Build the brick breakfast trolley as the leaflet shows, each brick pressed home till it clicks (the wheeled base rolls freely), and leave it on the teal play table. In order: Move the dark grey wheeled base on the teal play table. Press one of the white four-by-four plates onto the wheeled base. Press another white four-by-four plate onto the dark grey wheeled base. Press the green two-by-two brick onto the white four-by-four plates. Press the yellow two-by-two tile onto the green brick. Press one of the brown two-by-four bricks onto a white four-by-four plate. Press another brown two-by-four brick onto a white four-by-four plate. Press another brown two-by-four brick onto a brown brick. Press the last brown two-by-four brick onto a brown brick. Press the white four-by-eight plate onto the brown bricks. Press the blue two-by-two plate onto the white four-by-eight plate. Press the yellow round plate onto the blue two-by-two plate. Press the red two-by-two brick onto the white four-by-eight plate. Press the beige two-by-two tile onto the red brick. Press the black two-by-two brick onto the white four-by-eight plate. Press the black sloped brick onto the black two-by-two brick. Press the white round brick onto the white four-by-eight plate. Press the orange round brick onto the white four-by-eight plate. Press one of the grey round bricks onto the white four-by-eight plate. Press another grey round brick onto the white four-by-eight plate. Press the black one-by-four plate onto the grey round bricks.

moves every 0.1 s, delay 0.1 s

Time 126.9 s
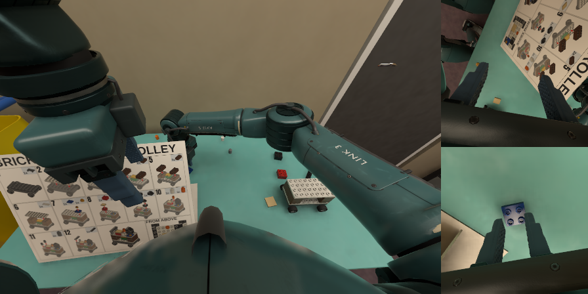C546 R466621337500600500550500587027e535550312 L467549281500600500465499594067e392496273 E497546

R500507500
R500505500
R500505500
hold
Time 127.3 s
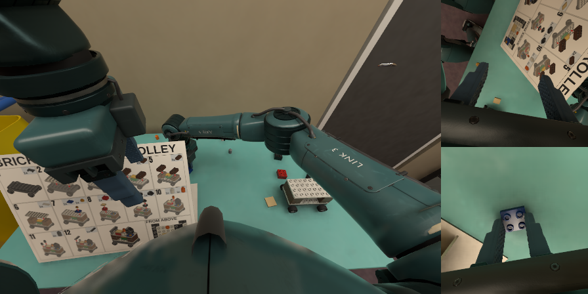C546 R466624337500600500550500587027e534551312 L467549281500600501465499594067e392496273 E497546

hold
R500502500500500500473
hold
hold
hold
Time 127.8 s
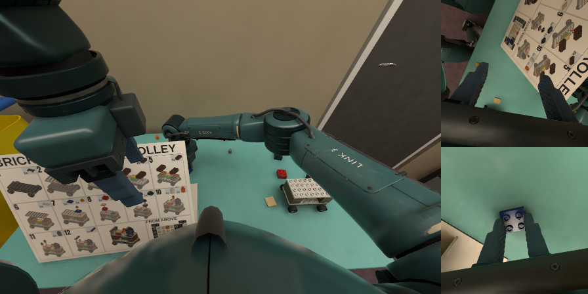C546 R466624337500600500550500587025e534551312 L467549281500600501465499594067e392496274 E497546

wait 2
R501491500
R502478501500501500500
R511469505500503500500
R521469509500505500500
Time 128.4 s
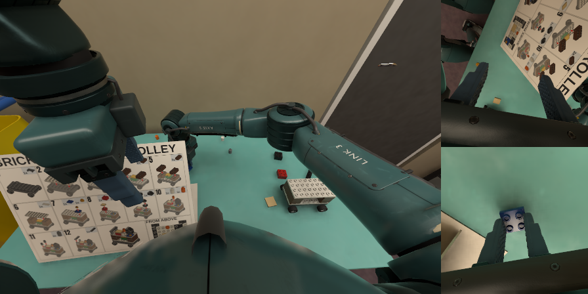C546 R467616338500600501551500586025e537547313 L467549281500600501465499594067e392496273 E497546

R532473513500507500500
R539478516499508500500
R543482517499508499500
R544484518500507499500
